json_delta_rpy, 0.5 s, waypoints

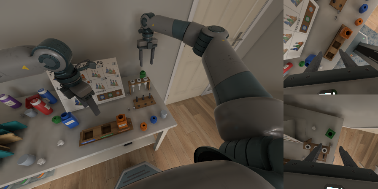R 764 -274 1009, -1 0 -100, 7 -100 0, 74. L 473 118 1001, 0 0 -100, -78 -62 0, 74. Base. Camera 154 -26 1382, 64 -22 -74, -32 -95 1

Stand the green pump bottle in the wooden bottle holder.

{"right": {"position": {"x": 42.1, "y": 13.2, "z": -63.9}, "rotation": {"roll": -0.4, "pitch": -0.9, "yaw": 0.0}}, "left": {"position": {"x": 50.3, "y": 154.3, "z": 1.9}, "rotation": {"roll": 0.3, "pitch": 0.0, "yaw": 12.1}}, "base": {"forward": 0.1, "left": 0.0, "turn_left": 0.0}}
